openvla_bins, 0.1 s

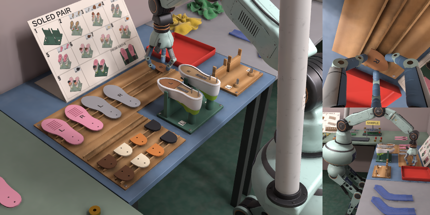R 0 -167 1580, -1 79 61, -77 -39 51, 48, tips 0 -32 146, 28 16 146, -28 16 146. Base. Camera 849, 1 -79 -61

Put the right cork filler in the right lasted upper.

128 128 128 128 128 128 60 128 128 128 127 127 128 130 127 128 128 128 128
